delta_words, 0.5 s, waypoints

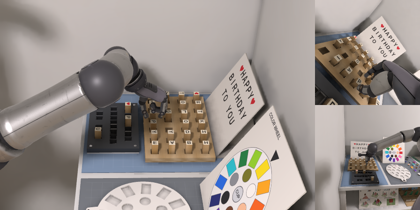R 24 858 1112, 0 100 0, 100 0 5, 14, tips 12 21 105, 12 58 105, 5 38 61, -8 34 55. Base. Camera 927, 2 60 80, 100 -4 0

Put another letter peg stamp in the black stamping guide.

R right 1 down 14 tipaway 0t500500500i500500500m500499501r500500500 B500500500
